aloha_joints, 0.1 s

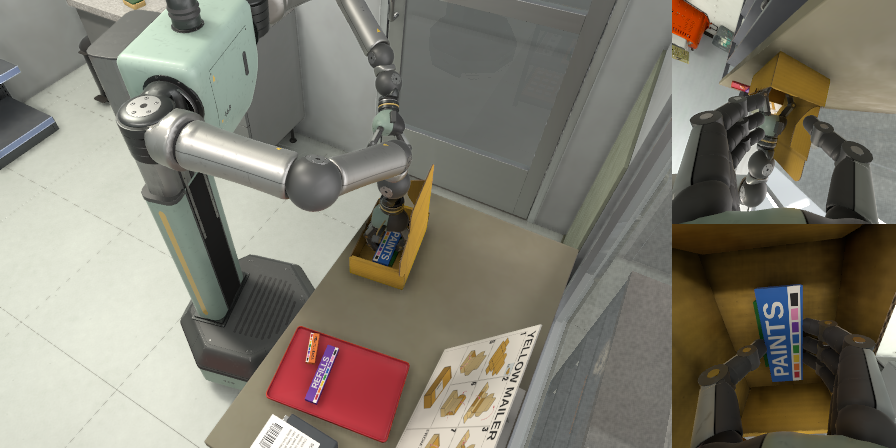R joints 91 13 -116 87 -64 2 -9, 527 -51 873, 0 1 -100, -99 13 0, 39, tips 0 -29 145, 23 28 146, 0 28 146, -23 28 147. L joints 86 71 -120 115 -11 20 -21, 478 154 970, 21 -83 -52, 92 34 -17, 45, tips 0 32 145, 23 -30 146, 0 -30 146, -23 -30 147. Torso joints 800. Base. Camera 645 -867 1934, -20 61 -77, 96 28 -3
[1.503, 1.233, -2.095, 2.001, -0.196, 0.357, -0.372, 0.35, 0.000, 0.032, 0.145, 0.023, -0.030, 0.146, 0.000, -0.030, 0.146, -0.023, -0.030, 0.147, 1.583, 0.231, -2.019, 1.512, -1.115, 0.037, -0.148, 0.31, 0.000, -0.029, 0.145, 0.023, 0.028, 0.146, 0.000, 0.028, 0.146, -0.023, 0.028, 0.147, 0.800, 0.000, 0.000, 0.000]

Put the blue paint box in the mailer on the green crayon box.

[1.503, 1.233, -2.095, 2.001, -0.196, 0.357, -0.373, 0.35, 0.000, 0.031, 0.145, 0.023, -0.030, 0.146, 0.000, -0.030, 0.146, -0.023, -0.031, 0.147, 1.586, 0.232, -2.017, 1.515, -1.118, 0.038, -0.147, 0.32, 0.000, -0.030, 0.145, 0.023, 0.029, 0.146, 0.000, 0.029, 0.146, -0.023, 0.029, 0.147, 0.800, 0.000, 0.000, 0.000]
